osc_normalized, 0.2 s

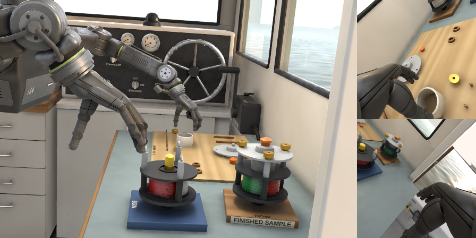R 423 -439 269, 0 0 -100, 94 34 0, 81, tips 13 -10 103, 18 89 104, 3 90 105, -11 90 102, -24 88 86. L 468 458 85, 0 -1 -100, -94 35 0, 68, tips 12 1 105, 20 -79 106, 5 -80 105, -8 -34 55, -18 -33 50. Base. Camera 596 -1068 467, -10 97 -23, 99 12 7

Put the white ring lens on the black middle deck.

[0.000, 0.000, 0.000, 0.000, 0.000, 0.000, -1.00, 0.000, 0.000, 0.000, 0.000, 0.000, 0.000, 0.000, 0.000, 0.000, 0.000, 0.000, 0.000, 0.000, 0.000, 0.000, 0.000, 0.004, 0.000, 0.000, 0.000, 0.000, -0.68, 0.000, 0.000, 0.000, 0.000, 0.000, 0.000, 0.000, 0.000, 0.000, 0.000, 0.000, 0.000, 0.000, 0.000, 0.000, 0.000, 0.000, 0.000]
